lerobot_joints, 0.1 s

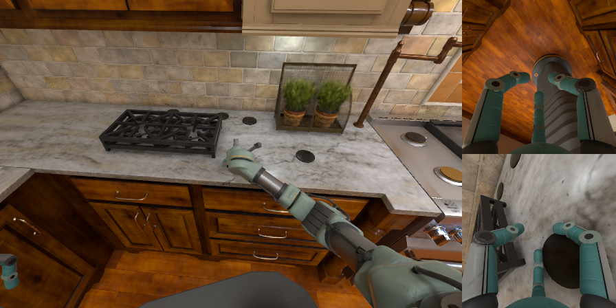R joints 42 20 -44 84 21 -79 -104, 712 -195 25, 81 -15 -57, -56 10 -82, 55, tips 0 -36 147, 31 16 146, -31 17 146. L joints 120 85 -117 137 -122 109 -14, 300 382 148, 1 0 -100, 87 -50 1, 35, tips 0 26 147, 22 -13 146, -22 -13 146. Torso joints 457. Base. Head -14 41. Camera 107 -19 585, 73 -19 -66, -25 -97 0
{"right_j1.pos": 42.0, "right_j2.pos": 19.7, "right_j3.pos": -44.0, "right_j4.pos": 83.7, "right_j5.pos": 21.2, "right_j6.pos": -78.9, "right_j7.pos": -104.2, "right_grip.pos": 39, "right_thumb_x.pos": 0.0, "right_thumb_y.pos": -36.1, "right_thumb_z.pos": 146.6, "right_index_x.pos": 31.0, "right_index_y.pos": 16.4, "right_index_z.pos": 146.5, "right_middle_x.pos": -31.4, "right_middle_y.pos": 16.5, "right_middle_z.pos": 146.5, "left_j1.pos": 120.2, "left_j2.pos": 85.3, "left_j3.pos": -117.3, "left_j4.pos": 137.0, "left_j5.pos": -121.8, "left_j6.pos": 109.2, "left_j7.pos": -14.1, "left_grip.pos": 25, "left_thumb_x.pos": 0.0, "left_thumb_y.pos": 26.0, "left_thumb_z.pos": 146.7, "left_index_x.pos": 22.0, "left_index_y.pos": -12.9, "left_index_z.pos": 146.3, "left_middle_x.pos": -21.9, "left_middle_y.pos": -12.6, "left_middle_z.pos": 146.3, "t1.pos": 456.7, "forward.pos": 0.0, "left.pos": 0.0, "turn_left.pos": 0.0, "pan.pos": -14.3, "tilt.pos": 41.3}

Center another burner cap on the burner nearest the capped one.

{"right_j1.pos": 36.1, "right_j2.pos": 20.8, "right_j3.pos": -42.7, "right_j4.pos": 95.1, "right_j5.pos": 21.4, "right_j6.pos": -87.6, "right_j7.pos": -100.5, "right_grip.pos": 40, "right_thumb_x.pos": 0.0, "right_thumb_y.pos": -36.4, "right_thumb_z.pos": 146.5, "right_index_x.pos": 30.3, "right_index_y.pos": 20.2, "right_index_z.pos": 146.6, "right_middle_x.pos": -31.4, "right_middle_y.pos": 20.4, "right_middle_z.pos": 146.5, "left_j1.pos": 120.2, "left_j2.pos": 85.3, "left_j3.pos": -117.3, "left_j4.pos": 137.0, "left_j5.pos": -121.8, "left_j6.pos": 109.2, "left_j7.pos": -14.0, "left_grip.pos": 25, "left_thumb_x.pos": 0.0, "left_thumb_y.pos": 26.5, "left_thumb_z.pos": 146.1, "left_index_x.pos": 22.6, "left_index_y.pos": -12.9, "left_index_z.pos": 146.4, "left_middle_x.pos": -22.3, "left_middle_y.pos": -12.7, "left_middle_z.pos": 146.4, "t1.pos": 456.6, "forward.pos": -0.1, "left.pos": 0.1, "turn_left.pos": 0.0, "pan.pos": -14.3, "tilt.pos": 41.3}
